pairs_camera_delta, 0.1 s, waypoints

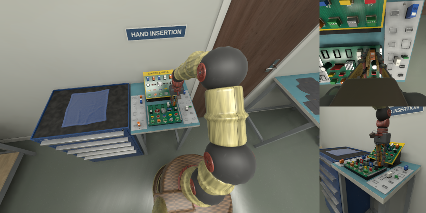R 113 -33 931, 0 55 84, 99 -11 7, 15. Camera 821, 0 -55 -84

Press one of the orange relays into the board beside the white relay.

position x=+0 y=+8 z=+10 rotation rx=-0.1 ry=+0.0 rz=-0.1 grip=-8
